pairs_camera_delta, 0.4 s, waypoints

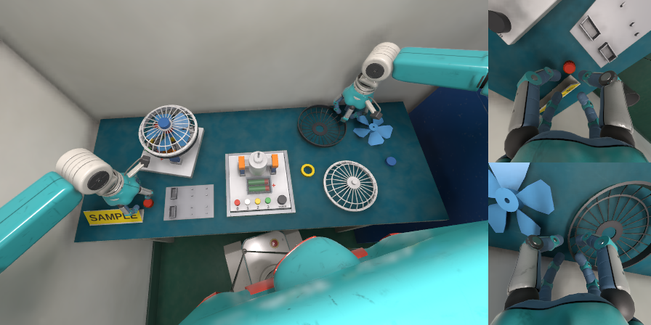R 340 -165 749, 1 39 92, -89 -41 19, 30, tips 0 -22 123, 21 0 123, 0 21 123, -21 0 123. L -297 97 622, 1 38 93, 100 -6 1, 39, tips 0 26 123, 26 0 123, 0 -26 123, -27 0 123. Base. Camera 694, -2 -38 -93

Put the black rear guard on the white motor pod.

R: position x=+0 y=+0 z=+0 grip=+1 thumb thumb_x=+0 thumb_y=+0 thumb_z=+0 index index_x=+0 index_y=+0 index_z=+0 middle middle_x=+0 middle_y=+0 middle_z=+0 ring ring_x=+0 ring_y=+0 ring_z=+0 | L: position x=-1 y=+15 z=+36 rotation rx=+0.1 ry=-0.1 rz=+0.0 grip=+1 thumb thumb_x=+0 thumb_y=+0 thumb_z=+0 index index_x=+0 index_y=+0 index_z=+0 middle middle_x=+0 middle_y=+0 middle_z=+0 ring ring_x=+0 ring_y=+0 ring_z=+0 | base forward=+0 left=+0 turn_left=+0.0
